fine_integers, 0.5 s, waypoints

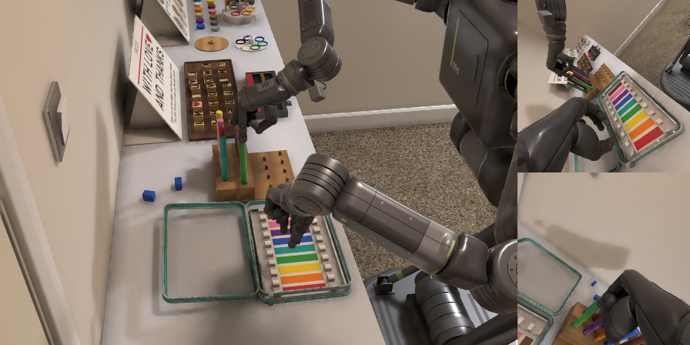R 525 -3 172, 27 2 -96, 96 5 27, 0, tips 21 44 80, 17 50 125, 6 44 75, -10 40 67, -22 39 60. L 462 263 134, 18 1 -98, -4 100 0, 20, tips 15 -29 125, 24 -64 125, 6 -64 125, -10 -41 66, -21 -39 60. Base. Camera 574 1014 851, -6 -79 -61, -100 8 -1
52538,-332,17220,20281,21320,2983,0,2119,4386,8029,1679,5019,12522,602,4353,7457,-1020,4015,6654,-2210,3884,5965,46208,26348,13356,-653,29645,83,1974,1528,-2934,12462,2368,-6436,12549,607,-6379,12539,-1017,-4065,6625,-2084,-3885,5966,0,0,0

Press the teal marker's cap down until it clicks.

56826,-1963,18090,20366,21366,2795,0,2177,4482,8070,1718,4764,12468,601,4353,7448,-1037,3985,6704,-2163,3873,6032,46343,26333,13351,-656,29665,-12,1930,1534,-2936,12466,2384,-6470,12567,607,-6310,12495,-1031,-4035,6581,-2114,-3879,5949,20,-1,0
